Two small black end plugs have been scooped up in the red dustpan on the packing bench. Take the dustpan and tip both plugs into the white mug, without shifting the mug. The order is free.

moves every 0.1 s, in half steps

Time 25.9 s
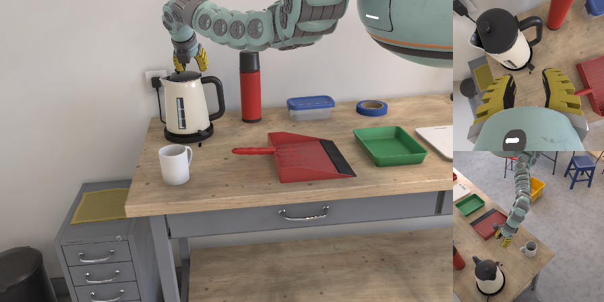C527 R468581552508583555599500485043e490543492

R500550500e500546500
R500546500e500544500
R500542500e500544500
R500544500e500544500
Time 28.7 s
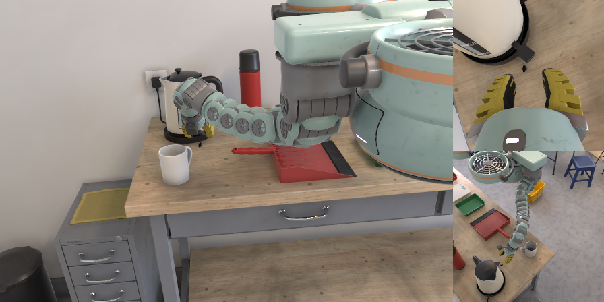C527 R468634552508583555599500485043e490597493

R500512507
R502522515
R506532522
R503534523
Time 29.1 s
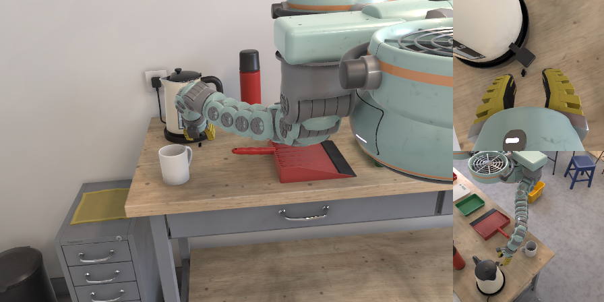C527 R469639556509583555599500485043e491597495

R503534523
R501530522
R501526517
R502516513
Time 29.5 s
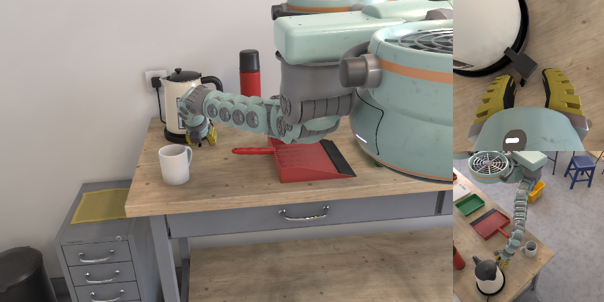C527 R469645560509583555599499485043e491596499

R501510505
hold
hold
hold
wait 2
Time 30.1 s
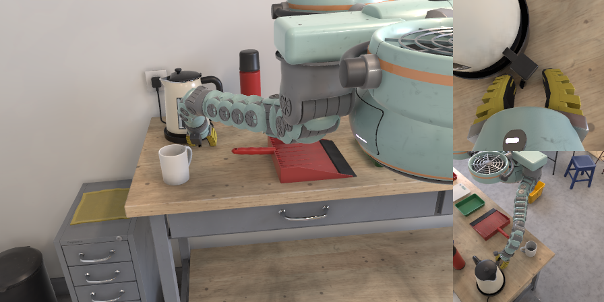C527 R469646560508583555599500485043e491596500

R499504502
R499506502
R500506500
R501506498
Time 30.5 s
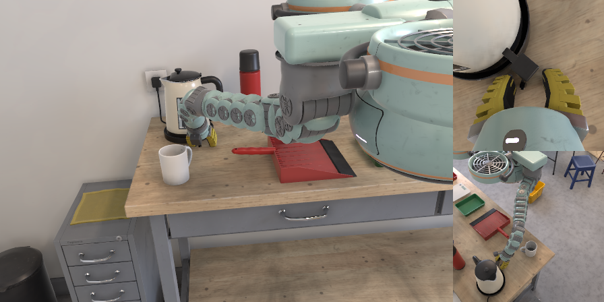C527 R469647560508583555599500485043e490595500

R501506498
R501506498
R500500500
hold
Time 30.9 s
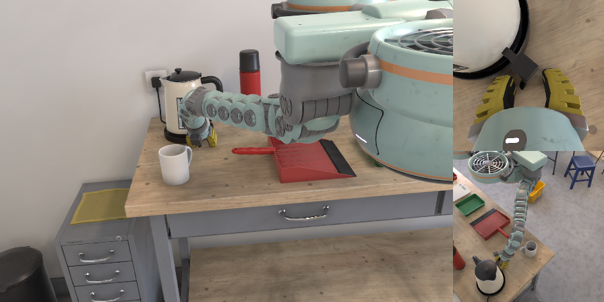C527 R469647560508583555599500485043e490596500

hold
hold
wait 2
R501504498
R501506498500500500460
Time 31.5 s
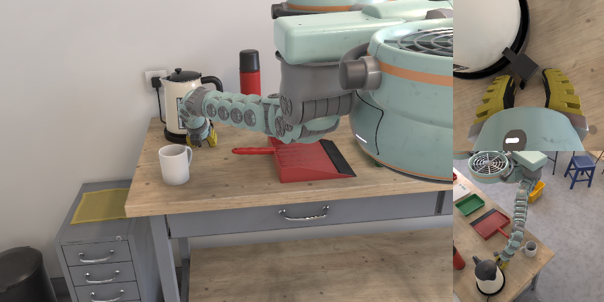C527 R469647560508583556599500485043e490596500

R501506498500500500460
R501506498498500499490
R501506498498500499490
R504506498498500499460
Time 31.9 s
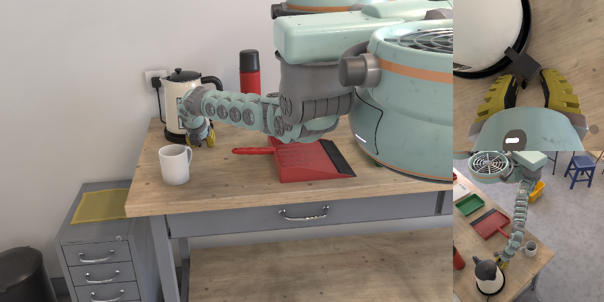C527 R468647560508583555599500485036e490595500

hold
hold
hold
R504506500
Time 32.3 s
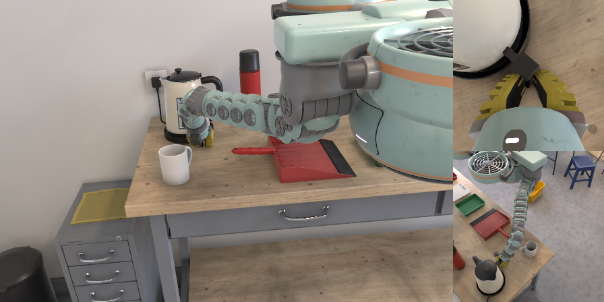C527 R469647560508583555599500485009e490595500

hold
hold
R503502499
hold
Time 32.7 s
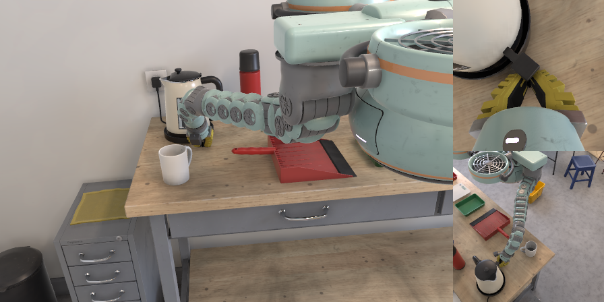C527 R469647560508583555599500485005e490595500

R502502501
hold
hold
R500498496
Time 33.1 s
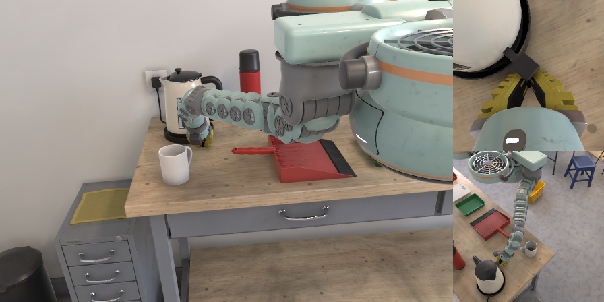C527 R469647560508583555599500485004e490594500

R500492488
R497484482
R496480479
R503498502499500497500
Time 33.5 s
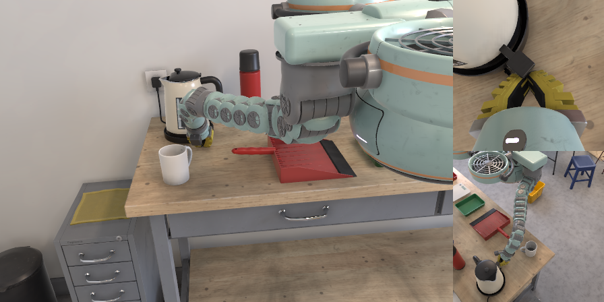C527 R469646559508583555599500485000e491596499

hold
R498496499500500500500
R500502500
hold
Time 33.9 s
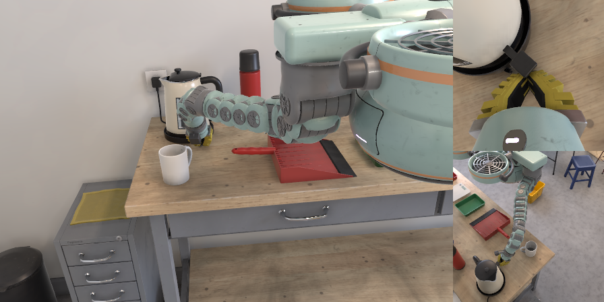C527 R468645559508583555599500486000e491596499

R500500500500500500540
R503500495500500500540
R505502491500500500540
R504502489500500500540
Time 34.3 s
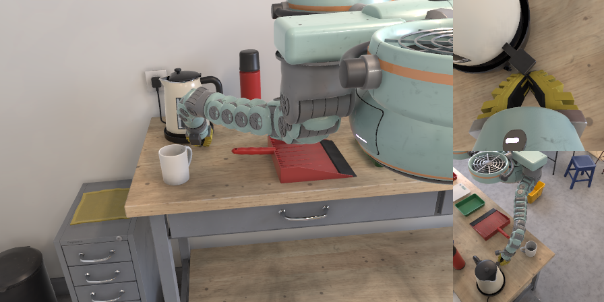C527 R469645558508583556599500486000e492597498

R506502490500500500540
R506500490500500500540
R506502490500500500540
R504500489500500500540
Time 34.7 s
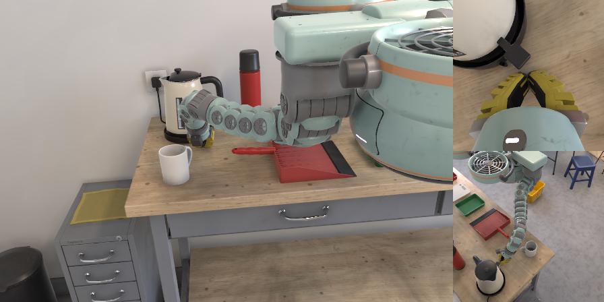C527 R470646555508583556599500486005e493600495

R505500491500500500540
R503500495500500500533
hold
hold
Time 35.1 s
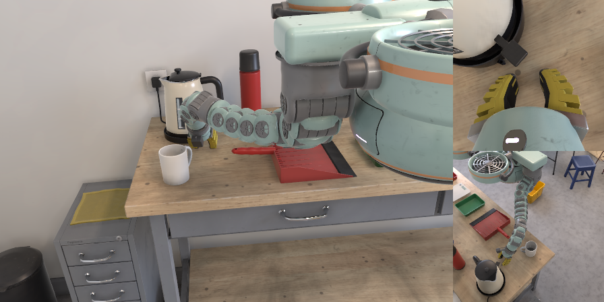C527 R471645554508583556599500486040e494602494

hold
hold
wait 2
R500494500e498494499
R500484500e500484500
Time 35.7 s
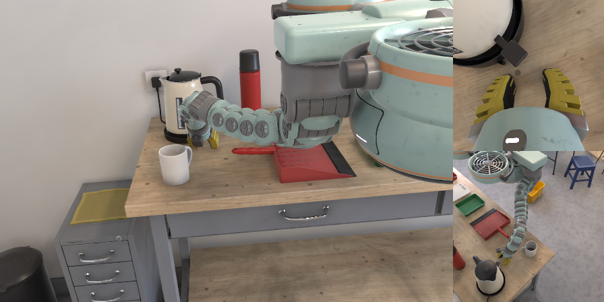C527 R471645554508583556599500486044e493601494

R498474499e500474500
R500466500e500466500
R500454500e500456500
R500448500e500452500
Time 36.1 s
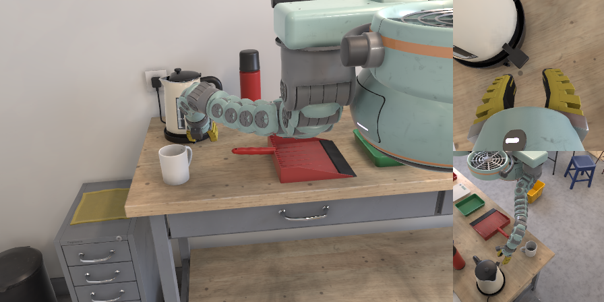C527 R471638554508583556599500486044e493594494

R500446500e500452500
R500456500e499456502
R500458500e499456502
R500454500e500454500
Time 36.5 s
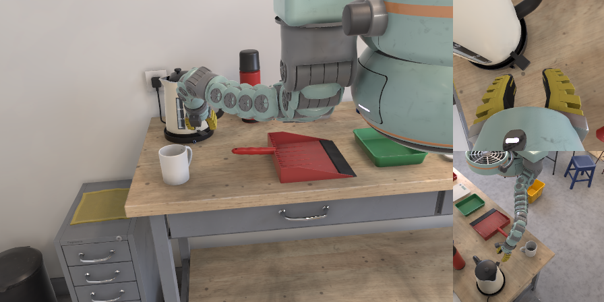C527 R471628554508583556599500486044e493585494

R500452500e500454500
R500458500e500456500
R500456500e499454502
R498452499e497452501
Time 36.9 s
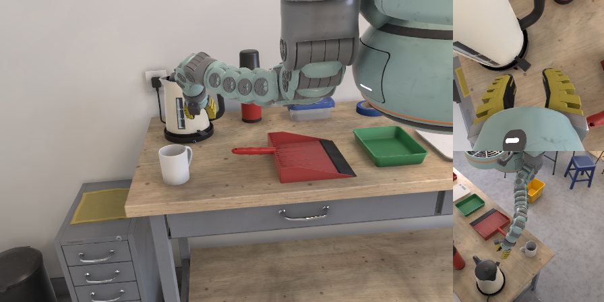C527 R471618554508583556599500486044e493575494

R497452501e497452501
R500454500e500454500
R502456501e500454500
R502454501e500454500
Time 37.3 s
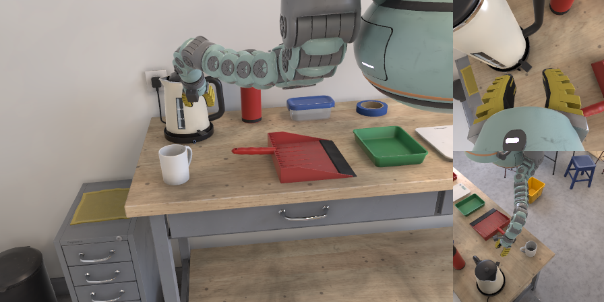C527 R471608554508583556599500486044e493565494

R500452500e500452500
R500452500e500452500
R500454500e500452500
R500454500e500454500
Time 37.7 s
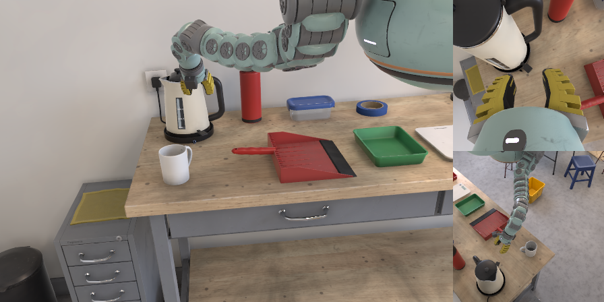C527 R471598554508583556599500486044e493555494

R500454500e500454500
R500458500e500456500
R500464500e500460500
R500474500e500468500
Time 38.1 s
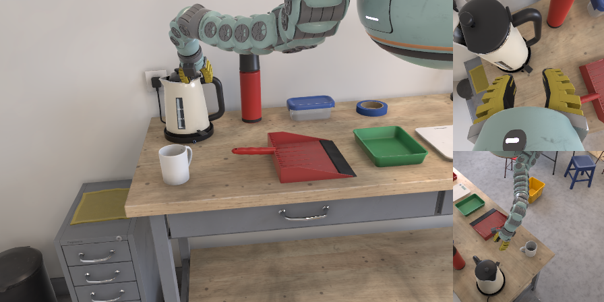C527 R470589554508583556599500486044e493546494

R500484500e500480500
hold
hold
hold
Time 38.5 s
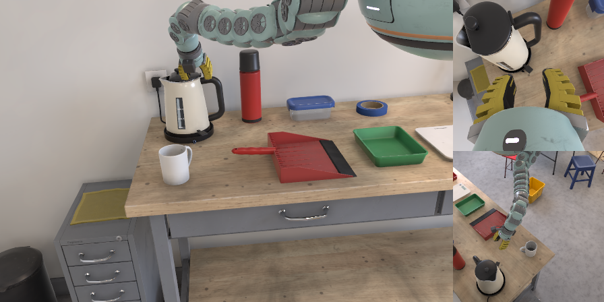C527 R470587554508583556599500486044e493543494

hold
R514498492499508502503
R528496484495516504500
R541498478494522506500
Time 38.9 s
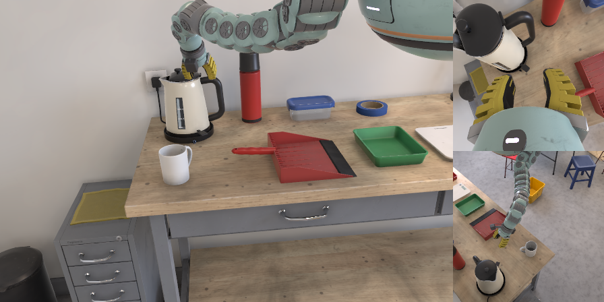C527 R474586552510584554598502479048e494545492

R548498475493528508500
R554502472492532509500
R555508467490534508500
R552512468490534508500
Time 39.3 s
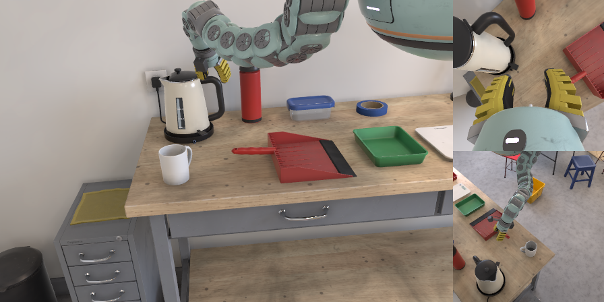C527 R485587546515588545590506457048e495549487

R551516470491536507500
R548520470491536507500
R543524467490534508500
R541526471490534508500
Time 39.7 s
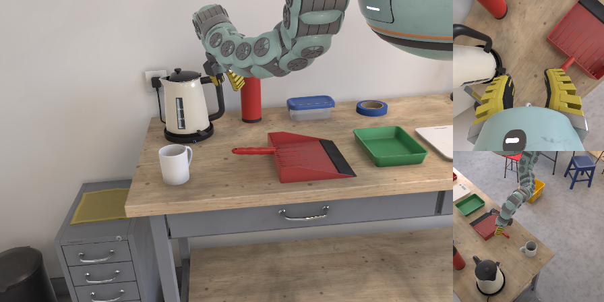C527 R495592539520591535576508435048e496553483

R538532471490534508500
R535538472490536508500
R534542474492536509500
R530546474490534508500
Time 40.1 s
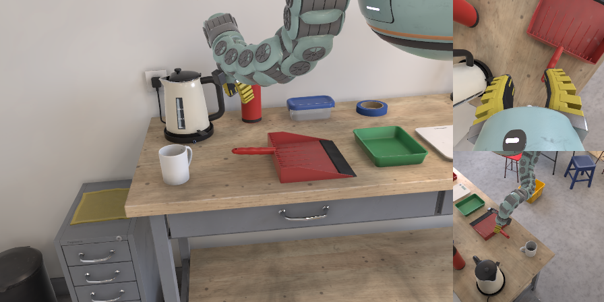C527 R503600534521595524557508418048e499558482

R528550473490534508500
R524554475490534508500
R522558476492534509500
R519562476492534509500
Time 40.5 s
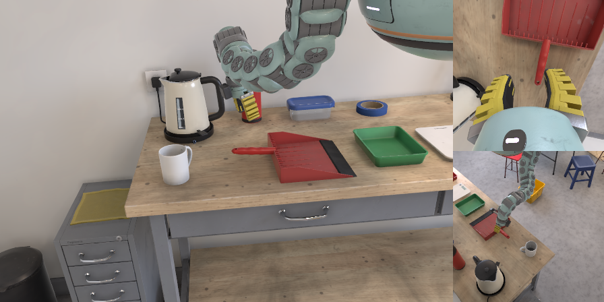C527 R508612528520597513534506406048e503564482

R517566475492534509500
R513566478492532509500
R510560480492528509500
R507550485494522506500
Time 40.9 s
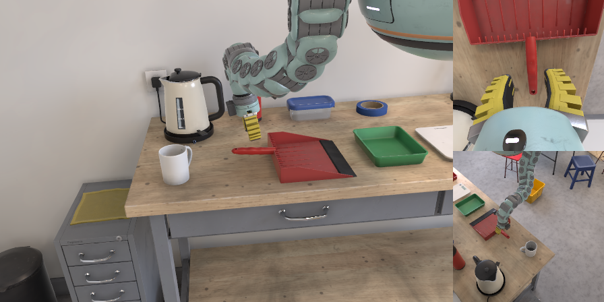C527 R510626524515599503512501401048e509570482

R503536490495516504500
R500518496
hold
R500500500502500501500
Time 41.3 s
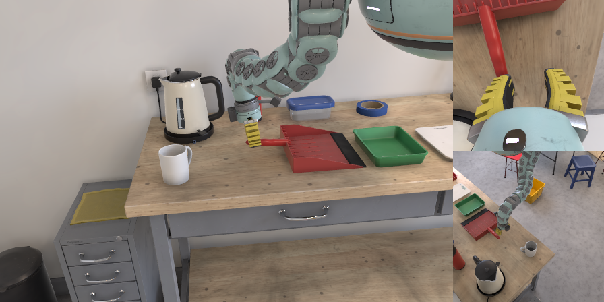C527 R510629523514599501507500400048e511571483

hold
hold
hold
R508484510
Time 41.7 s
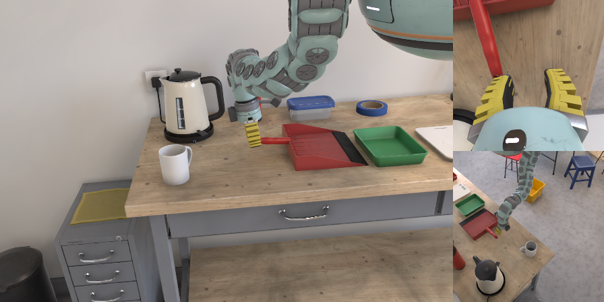C527 R511629523514599501507500400048e511572482

R519466523
R531450537
R539444544498502499500
R543446549
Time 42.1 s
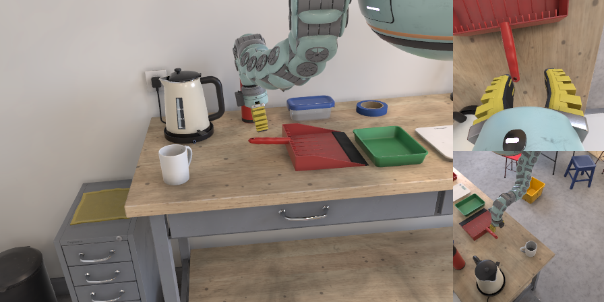C527 R517618531514599501507500400048e514567488

R543454549500502500500
R532486533e536472538
R518512520500504500500
R508516507
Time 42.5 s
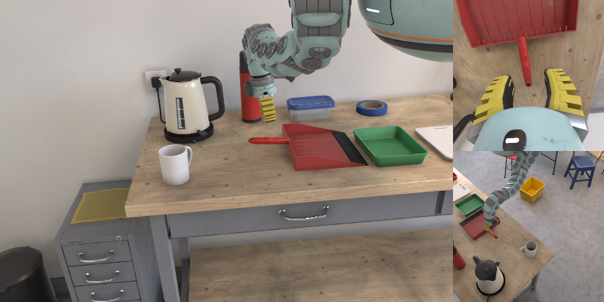C527 R523617537514599500505500400048e521561496

R502506504
hold
hold
R500500500
R500510500
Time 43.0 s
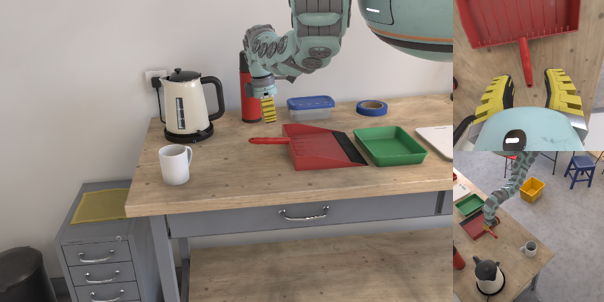C527 R523617537514599501504500400048e522561497

R500526500e500524500
R501542498e500542500
R501548498e498550499
R500542500e500544500
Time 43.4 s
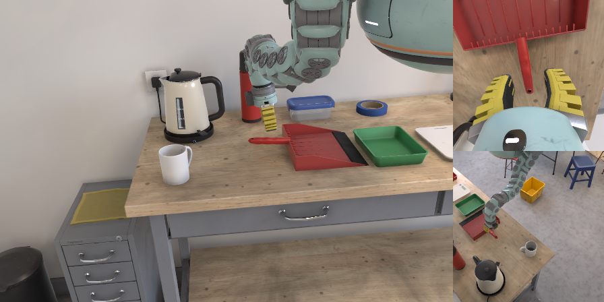C527 R524625537514599501504500400048e522568497

R497528501e498532499
Re497516501
hold
hold
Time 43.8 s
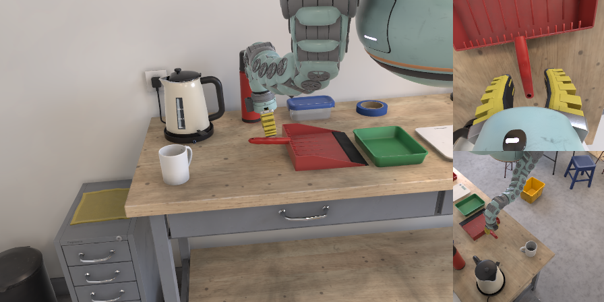C527 R523628537514599501504500400048e521573496

hold
hold
R508510502501500494500
R515524507501500487500
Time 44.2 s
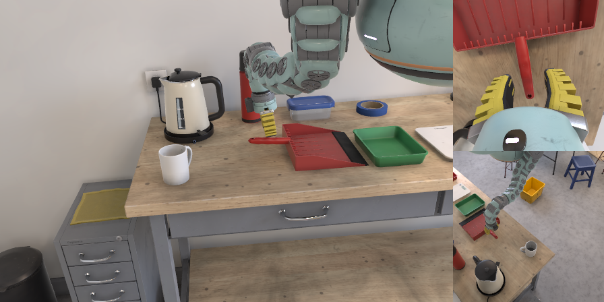C527 R524629538516599501504501400048e522573497

R519540507499500483500
R517550510501500482500
R513554505501500487500
R507550504502500492500e496496526
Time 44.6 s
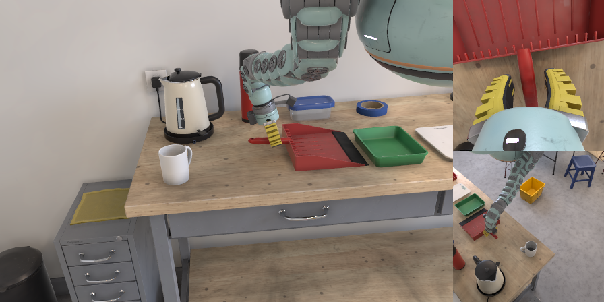C527 R527639539527596501504499400048e523573502

R504544498499500497500e488504516
R501536494e481518500
R500520500502500501500e484518492
Re491510492
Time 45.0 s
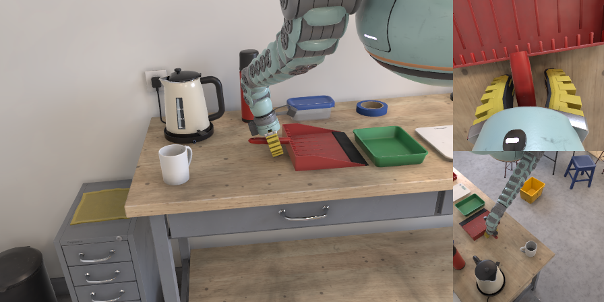C527 R528646538528596500504499400048e520574504

hold
R500500500
R500502500501500498460
R502502501501500498460
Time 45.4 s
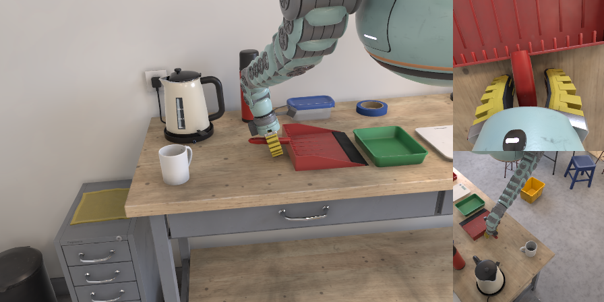C527 R528646539529596501504500400048e519574504

R500500500500500500460
R500498500500500500460
R501500498500500500460
hold
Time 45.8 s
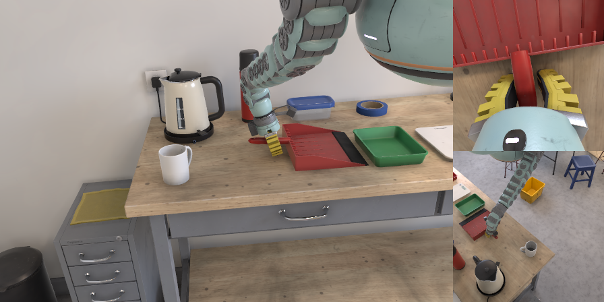C527 R528646539529596501504500400024e519575503

hold
hold
hold
hold
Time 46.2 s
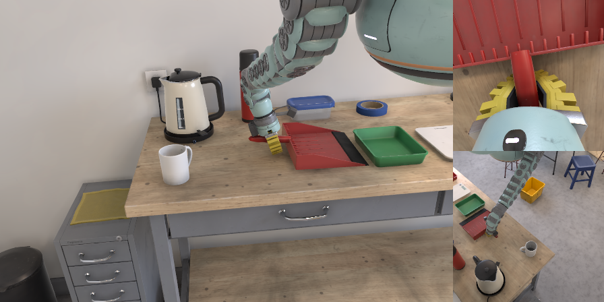C527 R528646539529596501504500400000e520575503

hold
hold
hold
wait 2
R500478504500500493500
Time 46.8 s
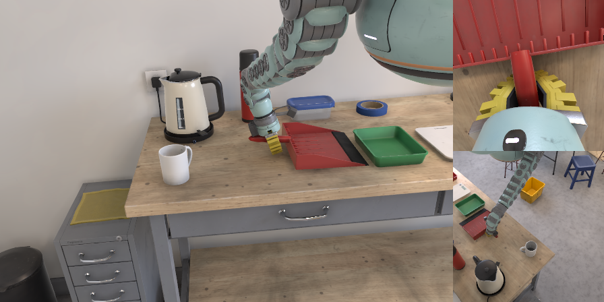C527 R528646539529596501504500400000e520575503

R499452506501498487500
R497424505503498479500
R502410501502500473500
R501416503501500475500
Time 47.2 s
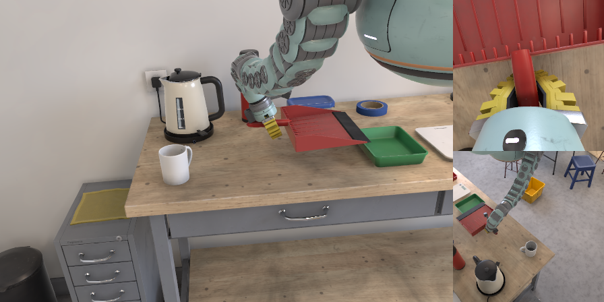C527 R528630539542591502504500400000e515576498

R501434505501500479500
R501462503
R499484502
hold
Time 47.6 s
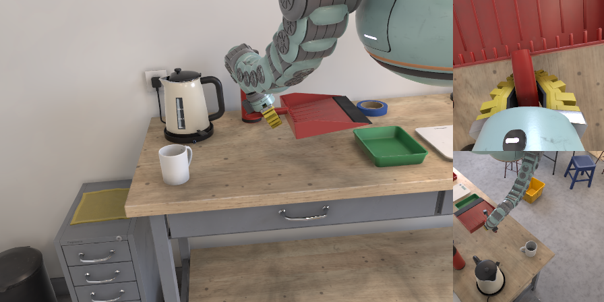C527 R528624539548588502505500400000e512574498

R500498500500500496500
hold
hold
R494500487499490497500
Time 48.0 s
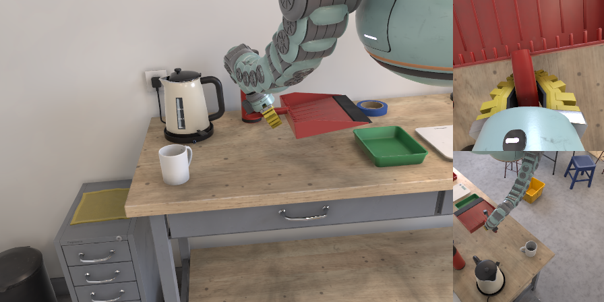C527 R528623539549587503505500400000e511573498

R486500473499480497500
R481502458501470498500
R480500455501466498500
R480500451499464497500
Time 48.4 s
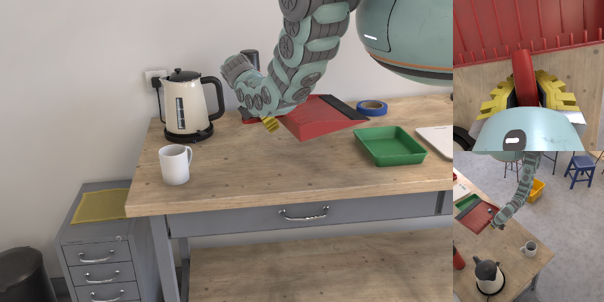C527 R524624530547587514527501404000e511582486

R478498454499462497500e489532428
R479500457499462497500e483526427
R479500457499462497500e486522431
R481500461499462497500e486516431
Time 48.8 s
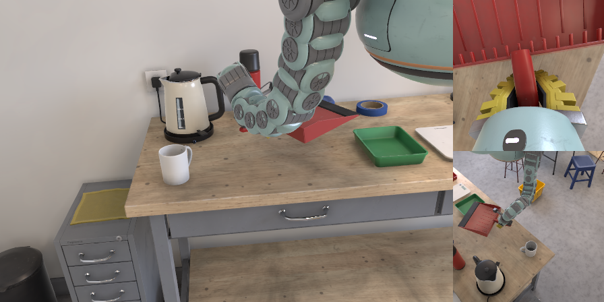C527 R519623521542587526554500416000e509588471

R482500464501462498500e485512432
R483498466500462500500e485506435
R484500465498462499500e487504436
R485498470501464498500e491500441
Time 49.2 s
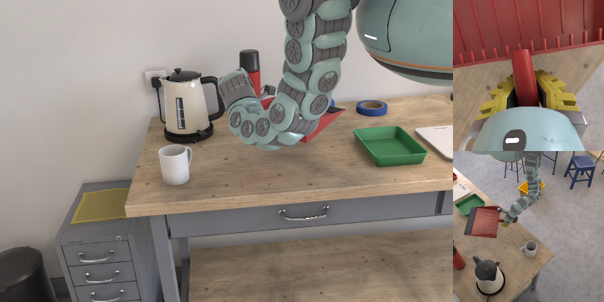C527 R516623514532587537575500434000e506590457

R485502470499464497500e501504447
R488500474500462500500e513506454
R488500477497462501500e518506462
R490498478497462501500
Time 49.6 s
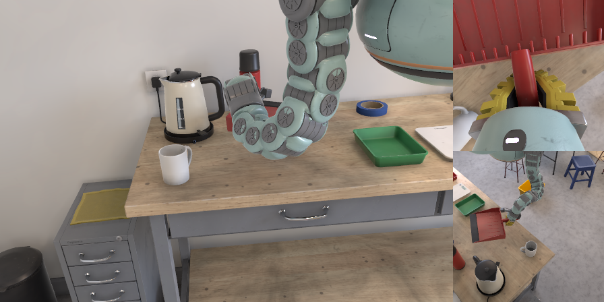C527 R514624508520588542590500457000e508590448

R488498481497462501500
R492500481497464501500
R493500484497464501500
R491502488497462501500
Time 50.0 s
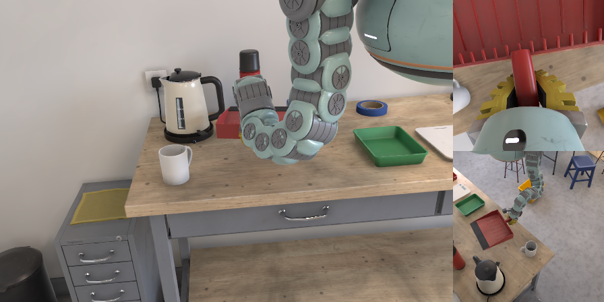C527 R512624504507590543599499484000e513592444

R493504489497462501500
R496512491496464500500e537514501
R497520493496464500500e556520512
R497530498494464499500e569522518
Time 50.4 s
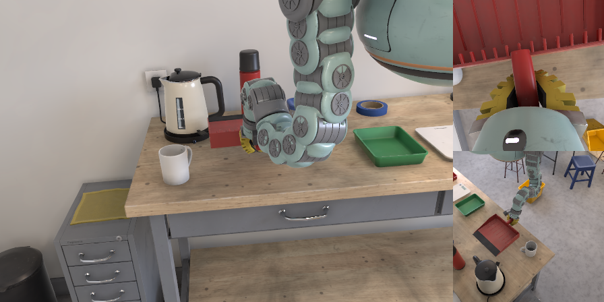C527 R511627502496592540599499512000e521594445

R498542496494464499500e570520519
R498556496491468499500e562520516
R499564497491476499500e551518516
R500556500496486500500e538512514
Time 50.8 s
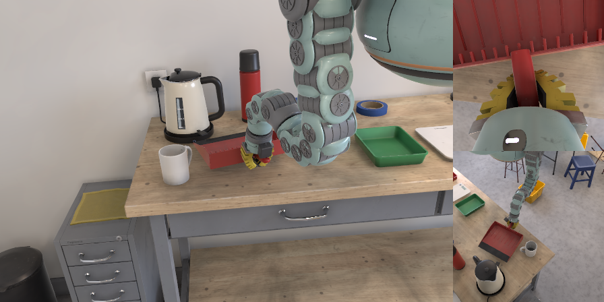C527 R511639502490594531594499533000e533598450

R502542501497496501500e528508508
R500522500e515504502
hold
hold
